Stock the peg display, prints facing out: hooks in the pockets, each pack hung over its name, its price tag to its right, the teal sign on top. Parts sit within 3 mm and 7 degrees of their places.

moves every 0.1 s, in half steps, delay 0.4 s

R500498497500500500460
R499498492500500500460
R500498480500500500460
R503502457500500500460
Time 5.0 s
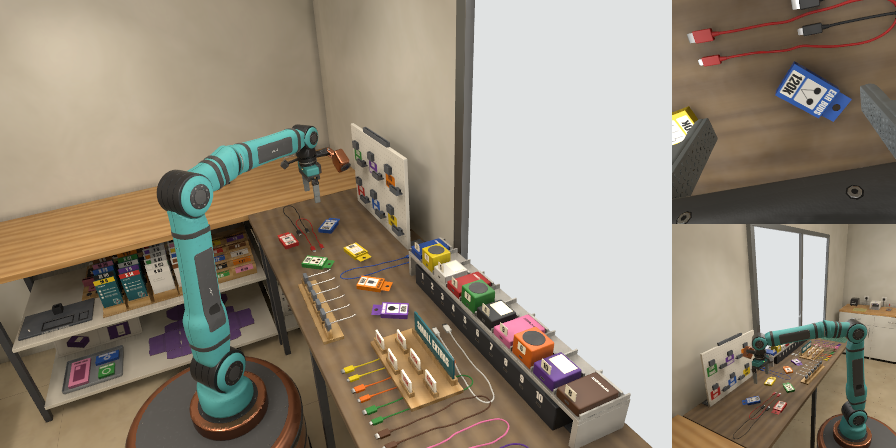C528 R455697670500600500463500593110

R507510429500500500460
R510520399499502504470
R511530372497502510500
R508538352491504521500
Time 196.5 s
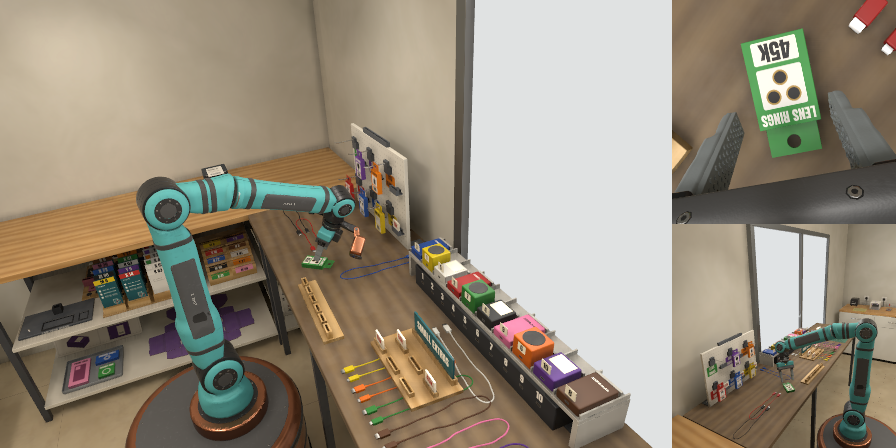C528 R460727614462591515535499594066

R494524501
hold
R498502499
hold
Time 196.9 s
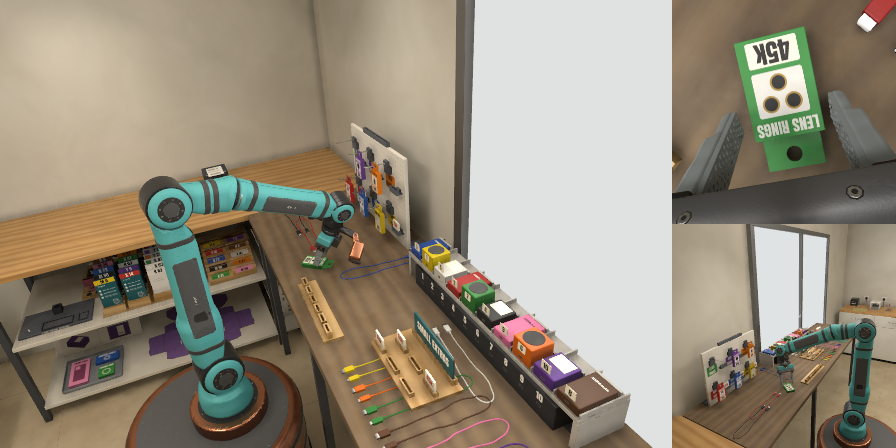C528 R458733615461591514535501594066

hold
R498498499500500500496
hold
hold
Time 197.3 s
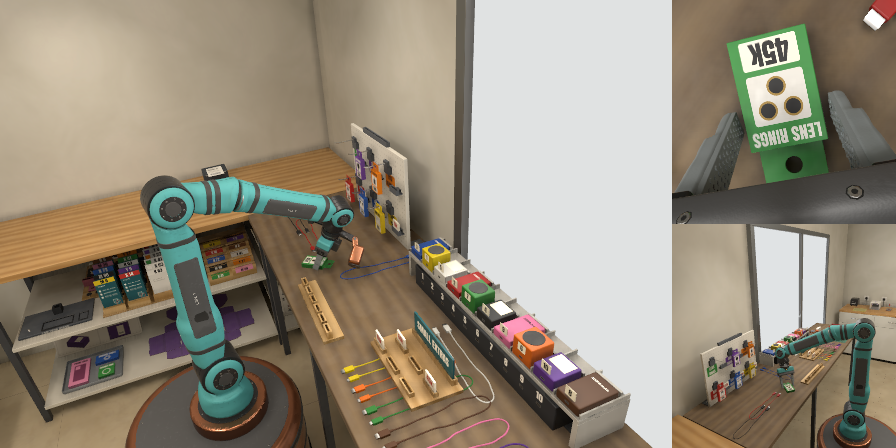C528 R458736615461591514535501594066

R498498499500500500496
hold
R498498499500500500496
hold
R498498499501500498496
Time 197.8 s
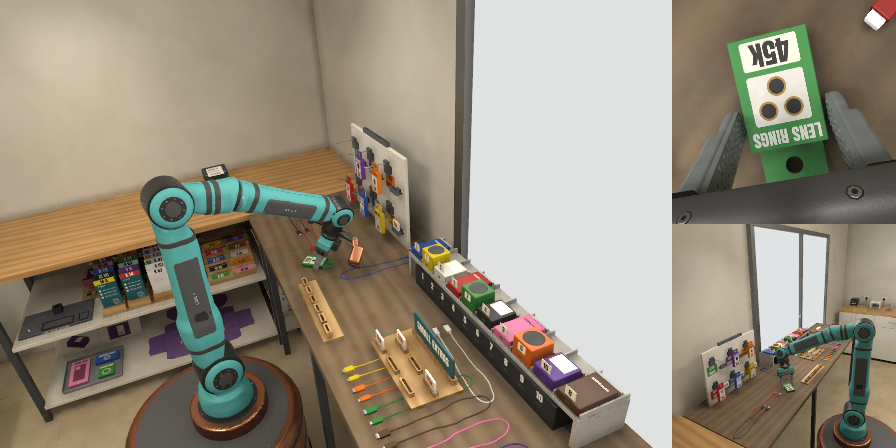C528 R458736615461591514535501594062

hold
hold
hold
R498498499500500500506
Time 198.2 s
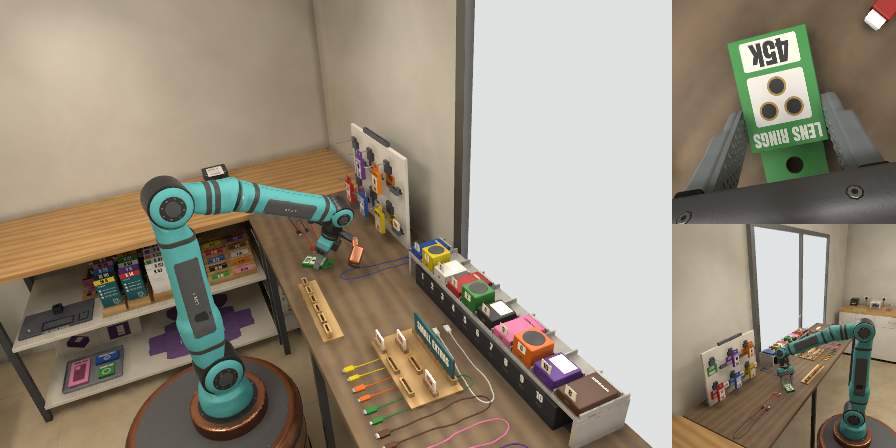C528 R458736615461591514535501594055

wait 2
R498486499
R499476502
R498466509
R500464523498500499500
R504458546498498493500
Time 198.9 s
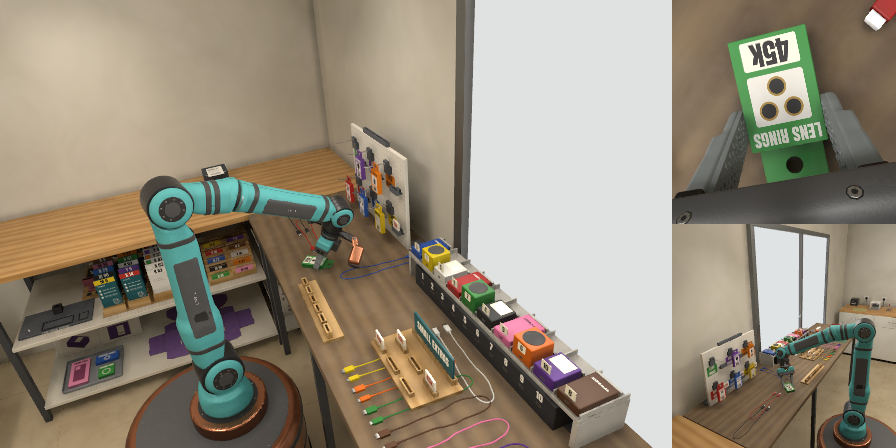C528 R458736615462591514535500594055

R508452572495494486500
R512440598492486471500
R517432615487480457500
R524424625485472441500
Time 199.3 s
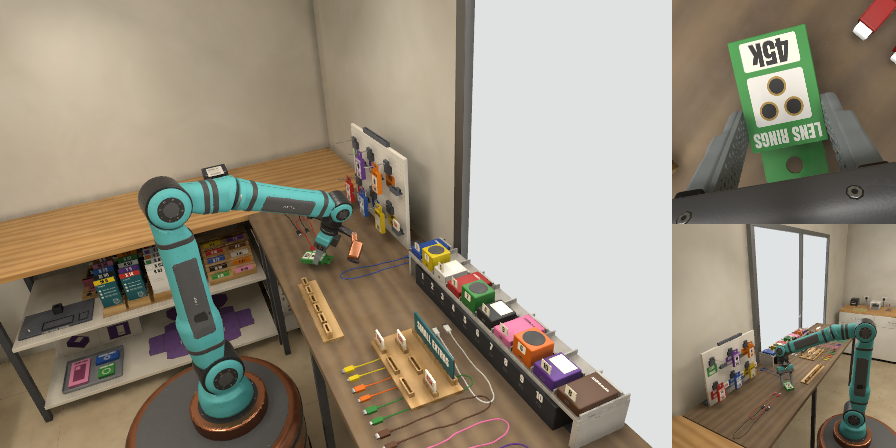C528 R458732617462592514535500594055

R530420632485468431500
R533414634489466423500
R533410637493464421500
R532406639497464419500
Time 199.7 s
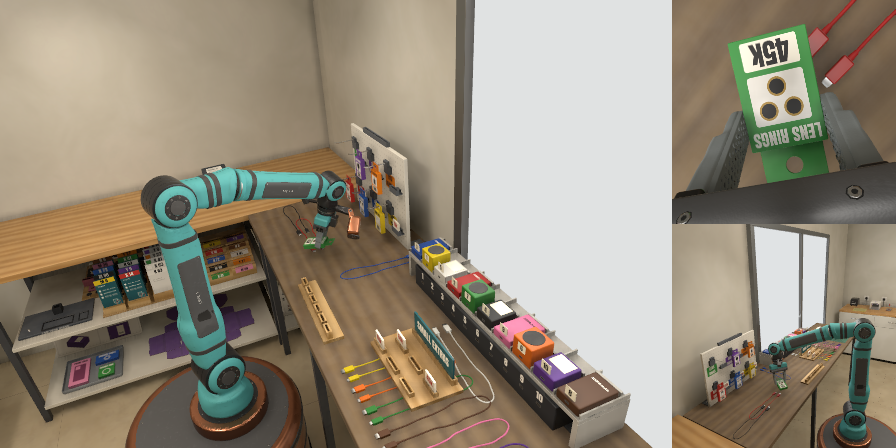C528 R460723632477597506528501596055

R531406640500464419500
R528404643502464418500
R527402645507464419500
R524400645512464419500
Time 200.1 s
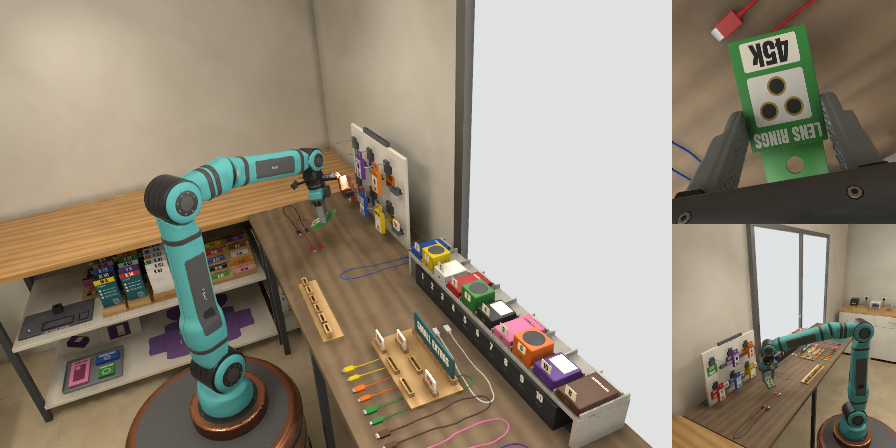C528 R466710654517598497509501600055

R521400646516464421500
R519402646518464425500
R517404642517468435500
R515414628515474451500
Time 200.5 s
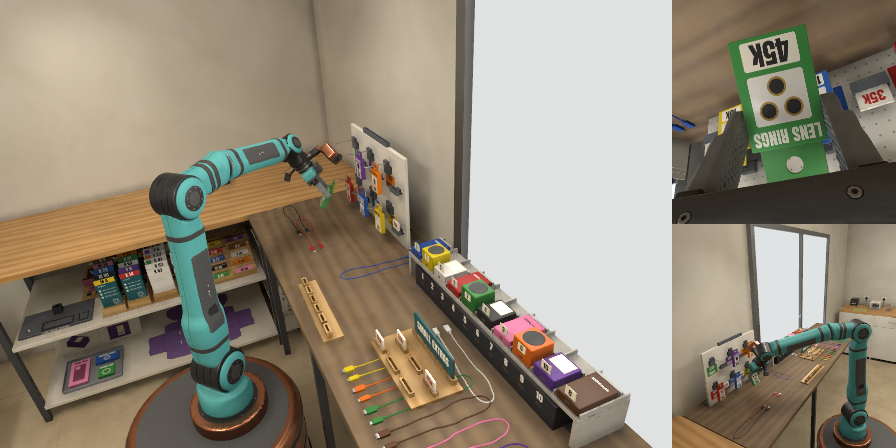C528 R471695677558581505490501599055

R513428611511482466500
R510446581508490481500
R510466556
R508480529502498494500
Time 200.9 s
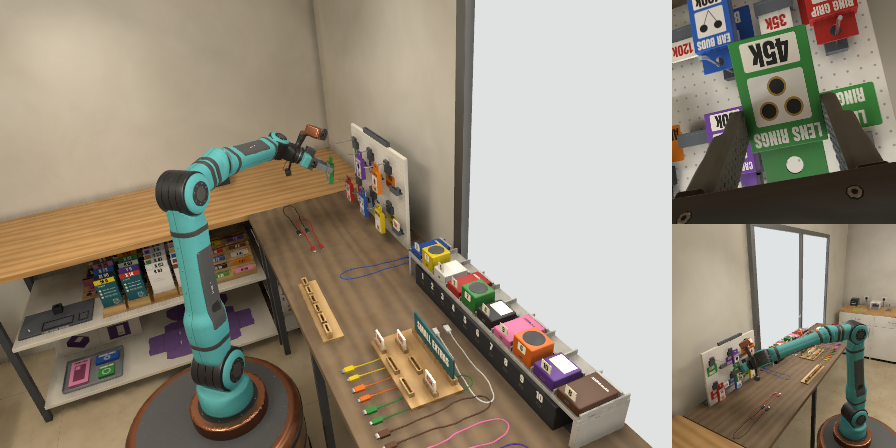C528 R474680700582552524472500596055

R504490511
R502494501501500498500
R500496497
hold
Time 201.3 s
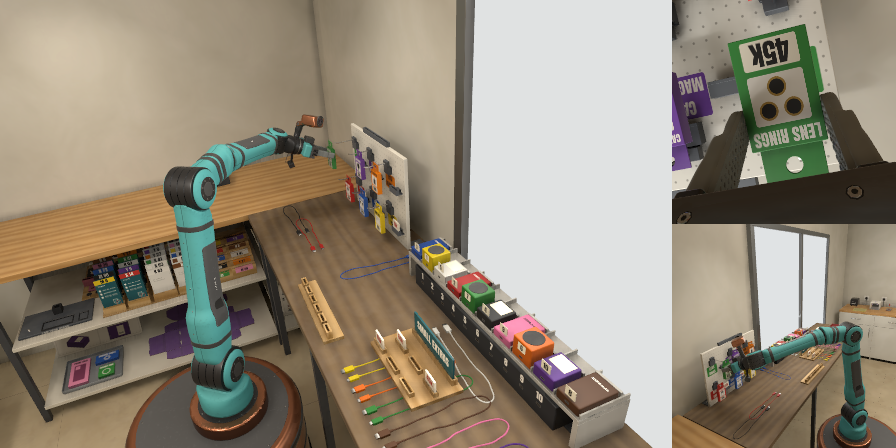C528 R476672714586542530466500594055

hold
hold
hold
R499496494
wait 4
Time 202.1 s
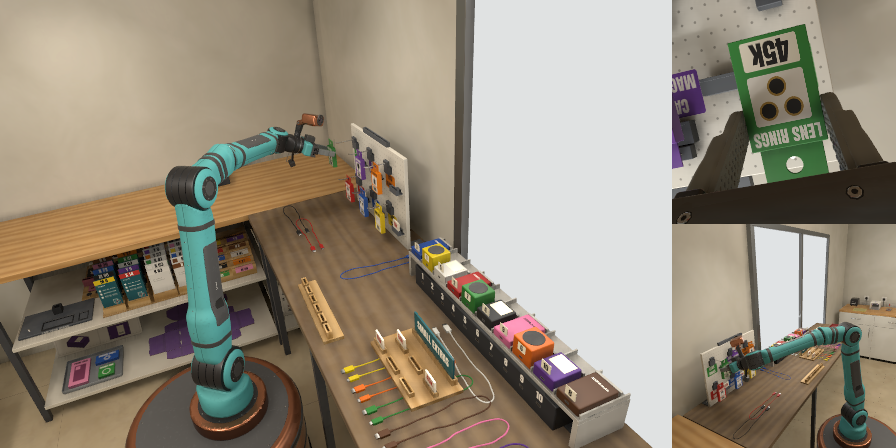C528 R476671715586541531466500594055

R506498499
R516500502
R526502505
R534506509
R537506511
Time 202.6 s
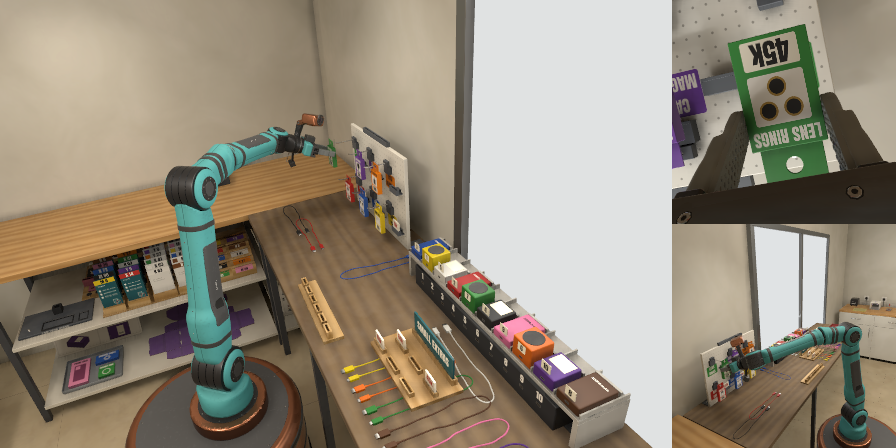C528 R476671714586541531466500594055

R537504514
R539502512
R537500511
R534500509
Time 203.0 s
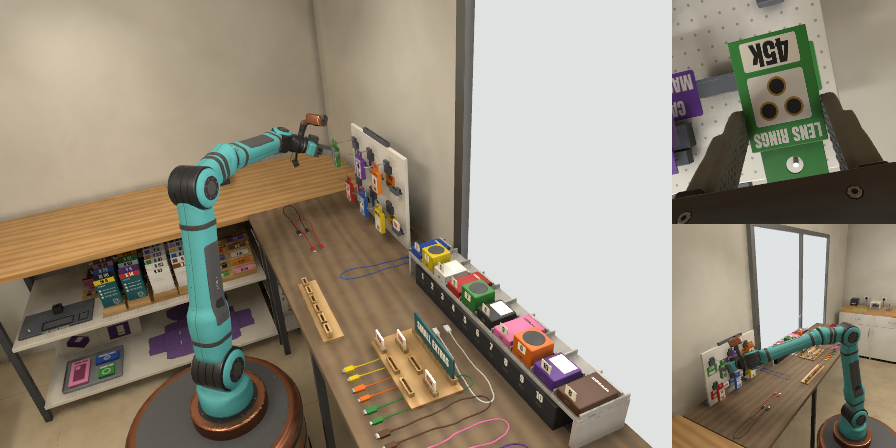C528 R480672716586541531466500594055

R528502509
hold
R509500502
hold
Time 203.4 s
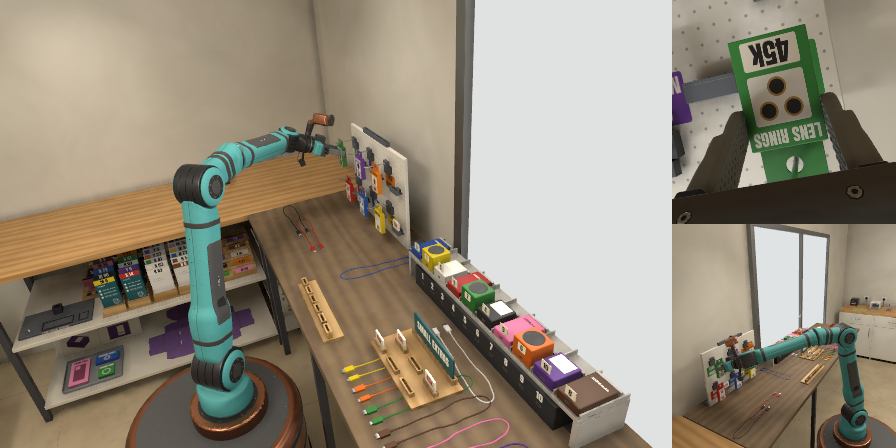C528 R487673718586541531466500594055

hold
hold
R502496497
hold
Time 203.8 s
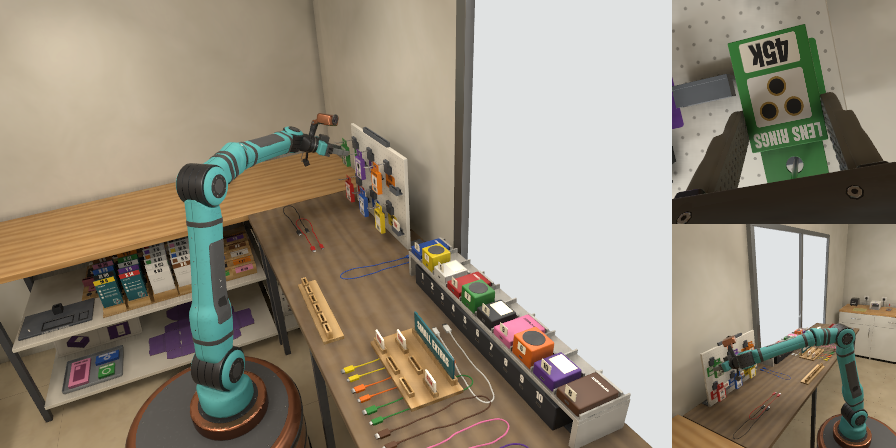C528 R490674719586541531466500594055

hold
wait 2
R497498498500500500511
hold
hold
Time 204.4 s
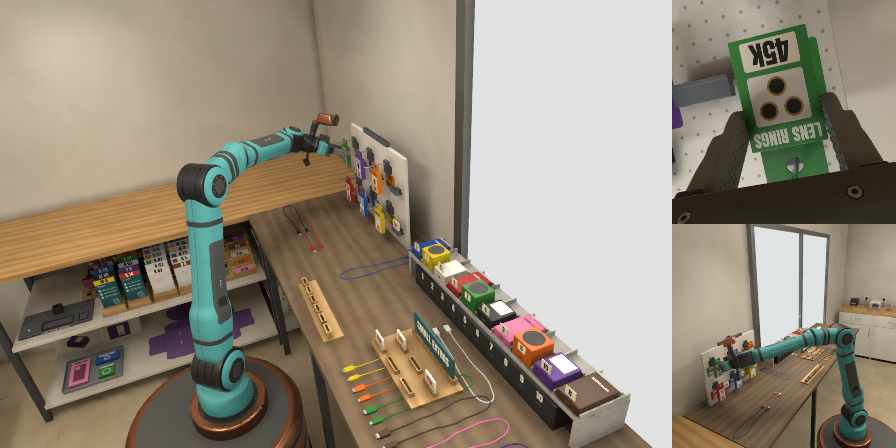C528 R490674719586541531466500594055

R500496497
hold
hold
R489490494
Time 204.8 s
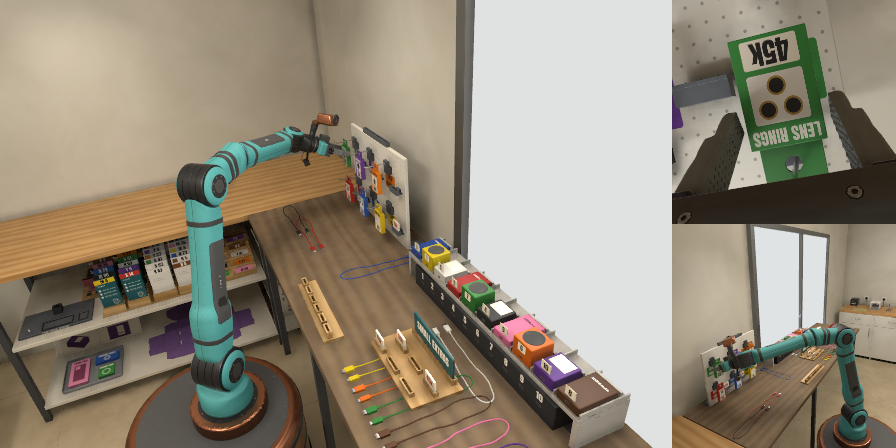C528 R490674719586541531466500594066

R479486488
R465478483
R459478478
R469484468
R485496451502500501500
R504506420
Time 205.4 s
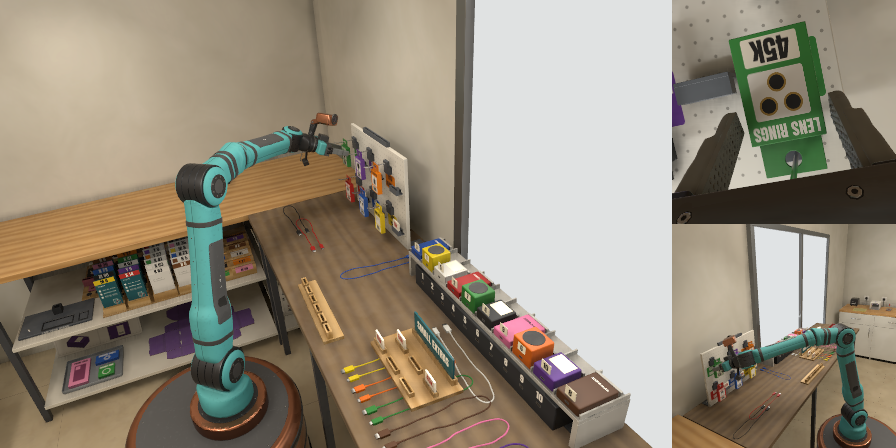C528 R488673719586541531466500594066

R515516390500500503500
R521526362499500504500
R523530343498500506500
R525534334497500508500
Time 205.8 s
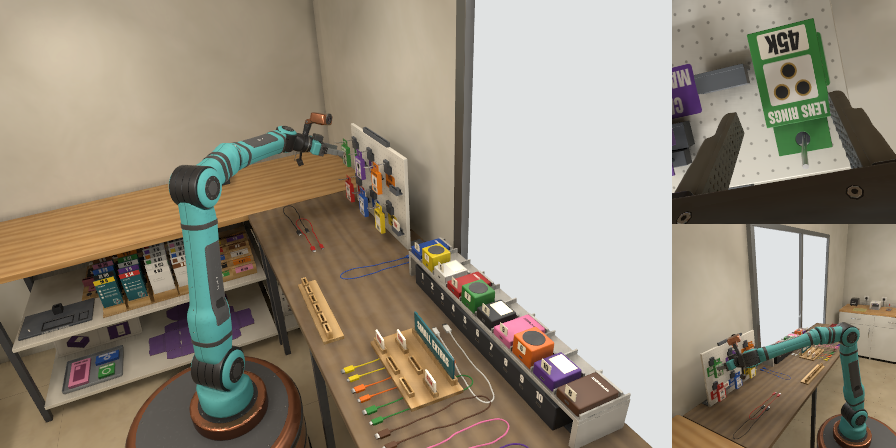C528 R484671713586541531466500594066

R525536330495502509500
R525538330496502512500
R524538329496502512500
R524536329496502512500
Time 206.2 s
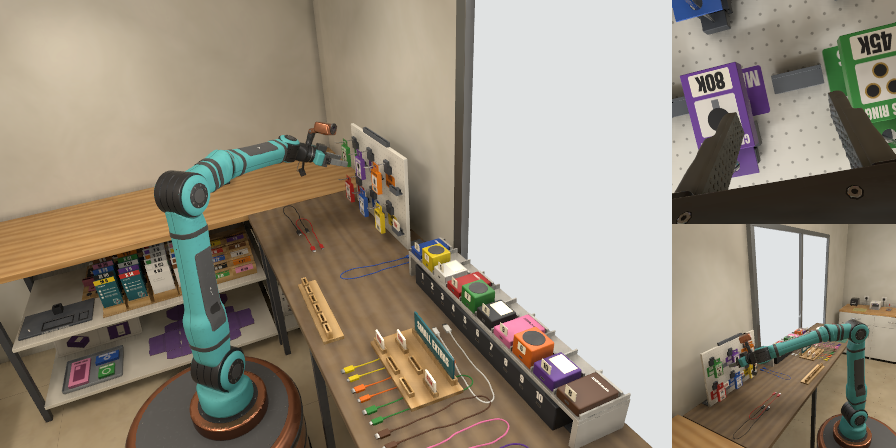C528 R488675692585543531466499594066

R522536328496502512500
R524536329496502512500
R524536329496502512500
R524536329496502512500
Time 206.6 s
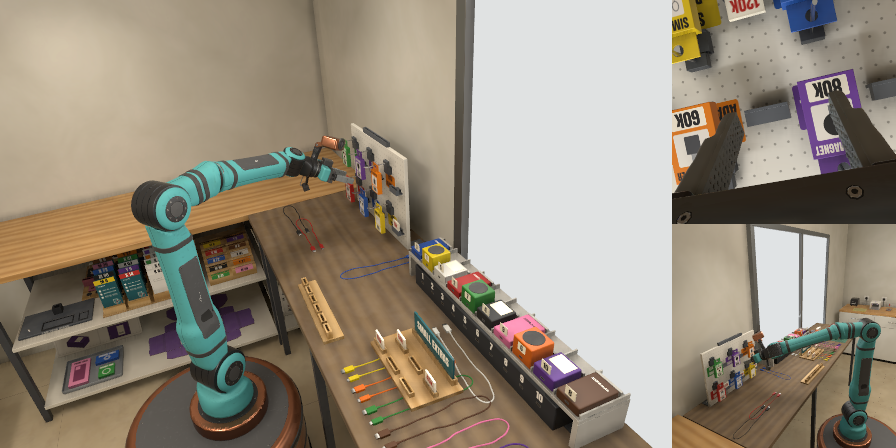C528 R492682665582548530466499594066

R521536329493502512500
R521536329493502512500
R521536329494502511500
R521536329496502512500
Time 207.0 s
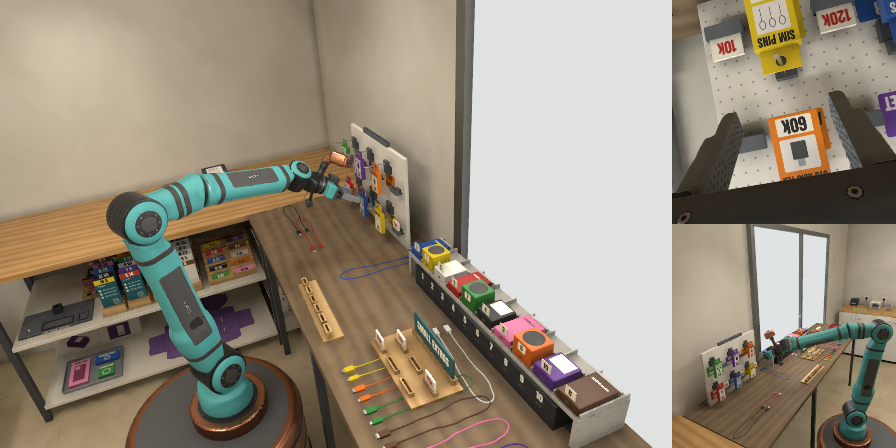C528 R496688638579554528467499594066

R521536329496502512500
R521534329496502512500
R521534329494502511500
R521534329494500511500
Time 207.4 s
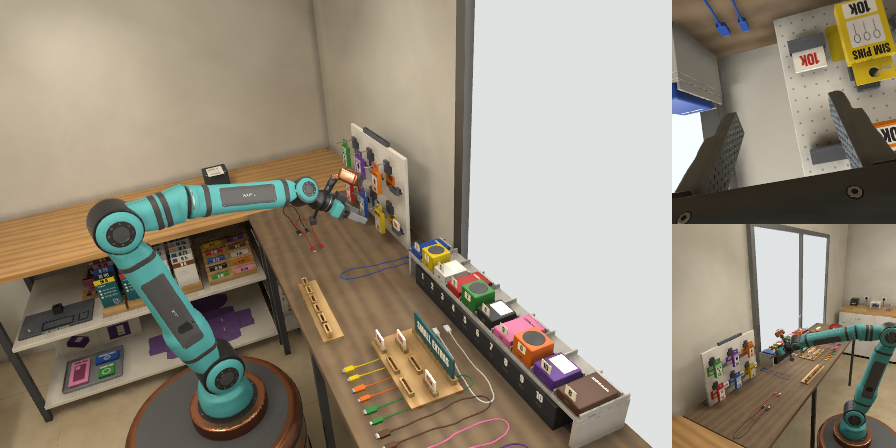C528 R499694611575560527467499594066

R519536328494500511500
R521534329495500509500
R519534328497502508500
R521532329497502508500
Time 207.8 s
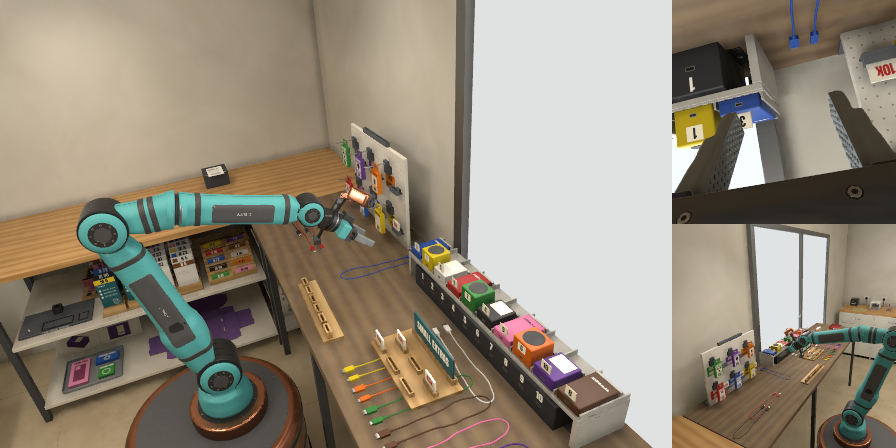C528 R503700584571566525468499595066

R522532328
R522532328
R522532328
R522532328
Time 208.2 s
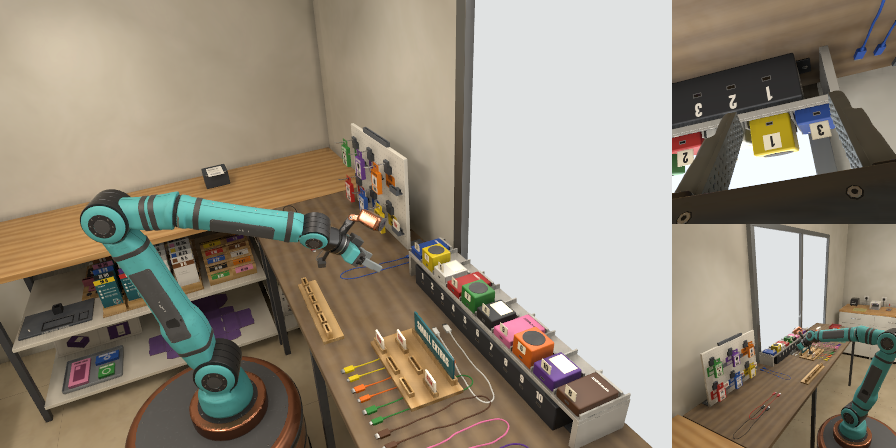C528 R506706557568569524468499595066

R520530331
R519528345
R516524365
R514520400
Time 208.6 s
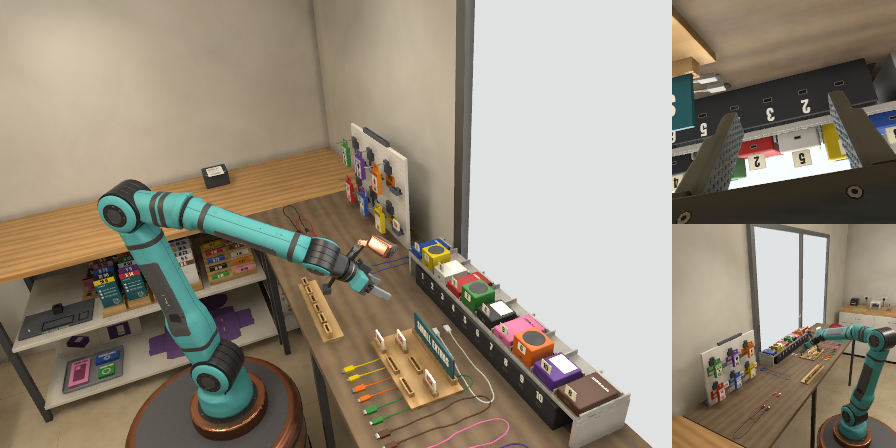C528 R510711530567571524468499595066

R510516432
R505510464
hold
hold
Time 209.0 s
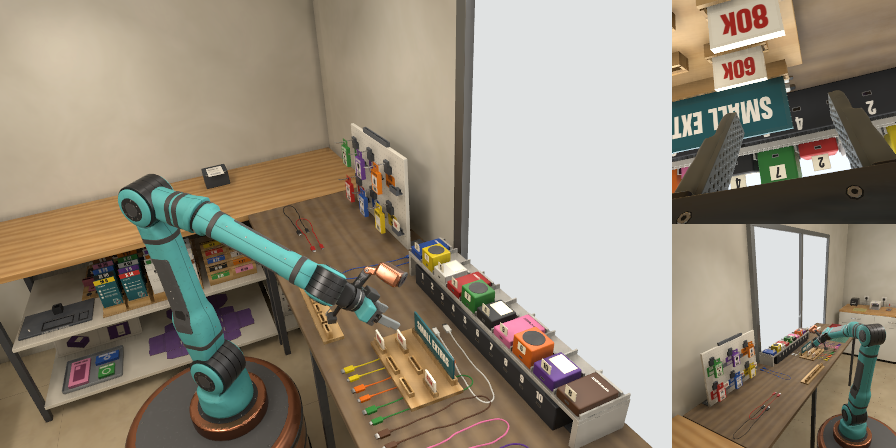C528 R512716506567571523468499595066

hold
hold
hold
R499498502
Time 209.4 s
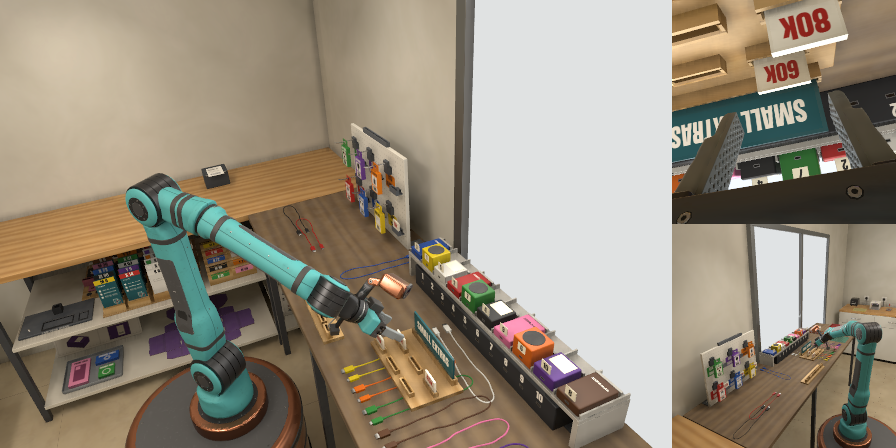C528 R514718499567571523468499595066

R499498504
R498498506
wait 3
R500506503498498499493
R505518504
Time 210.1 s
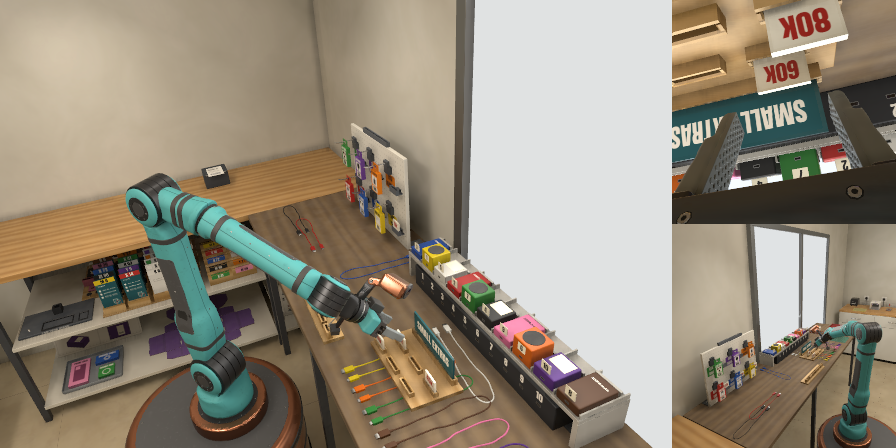C528 R514718500567571523468499595066

R511536506
R515548507
R515548507
R512538507
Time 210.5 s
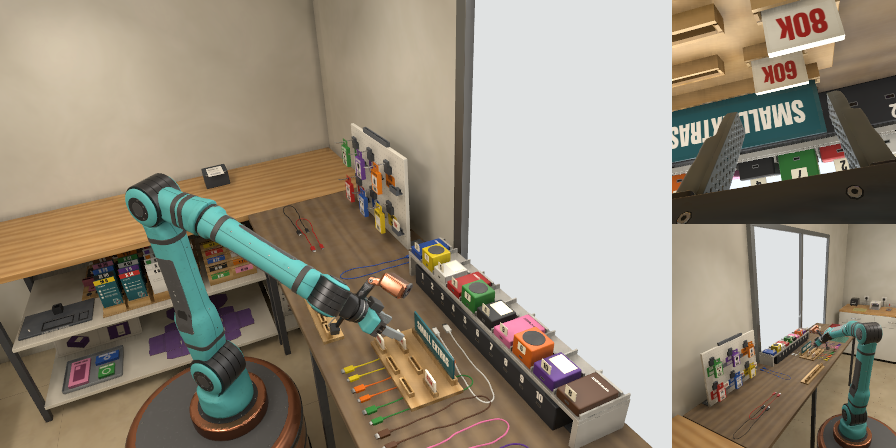C528 R514718500567571523468499595059

R506522505
hold
hold
hold
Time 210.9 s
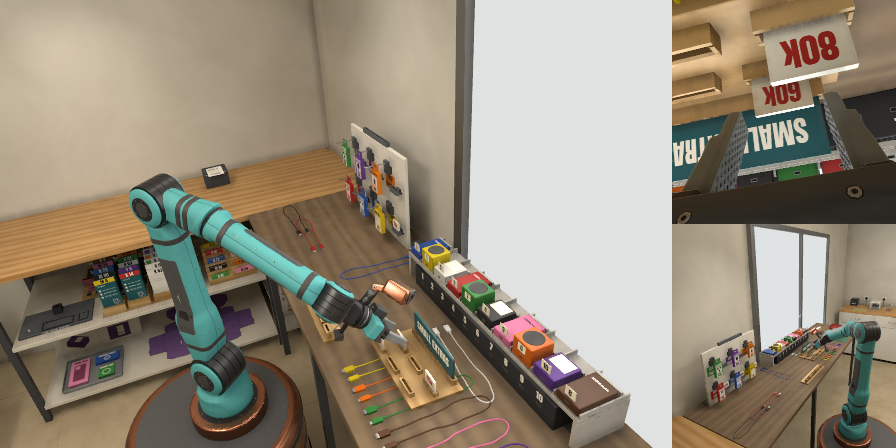C528 R516725501567571523467500595059

R499498502498500499482
hold
hold
hold
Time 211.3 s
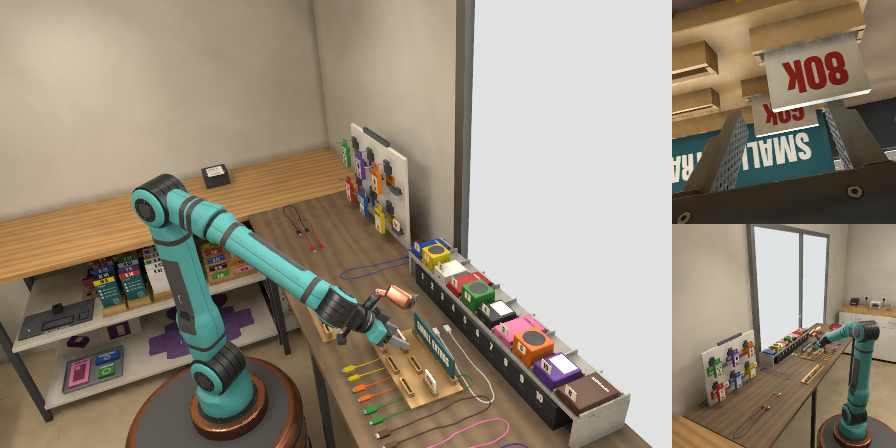C528 R517728501567571523467500595059

hold
R497498500500500500494
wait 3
R497486500
R499472502
R498456503
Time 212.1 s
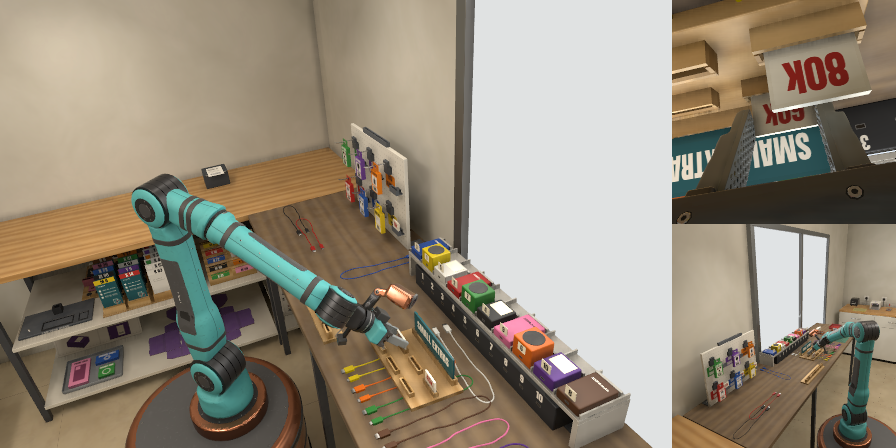C528 R517728501567571523468500595045

R498448509
R500442526501500498500
R502438550
R505428582
R505418610
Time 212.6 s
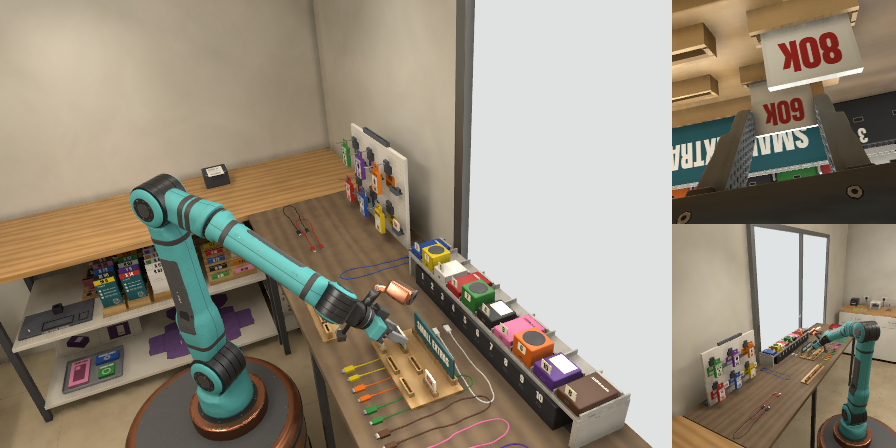C528 R517724501567571523467500595045

R510416634500498500500
R512418648
R514424655
R513428659501498498500
